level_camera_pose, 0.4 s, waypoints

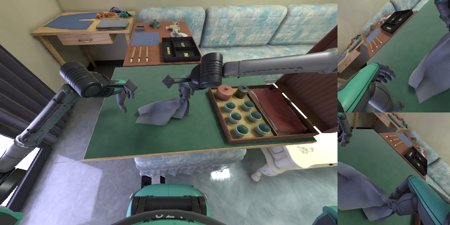R 61 354 336, 0 100 0, -24 0 97, 0, tips 15 37 125, 20 51 126, 4 49 127, -13 47 122, -28 49 110. L -171 357 311, 0 100 0, -9 0 -100, 60, tips 15 -10 124, 21 -84 125, 4 -84 125, -13 -85 122, -27 -86 109. Base. Head 0 42. Camera 1212, 0 81 59, 100 0 0
R515589334500600500476500597000t500500500i500500500m500500500r500500500l500500500 L457589328500600500491500400060t500500500i500500500m500500500r500500500l500500500 B500500500 E500500

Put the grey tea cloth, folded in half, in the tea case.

R517590334500600500476500597000t502521492i500488495m500493496r500501500 L459590328500600500490500400060t500499500m500501500r500501500
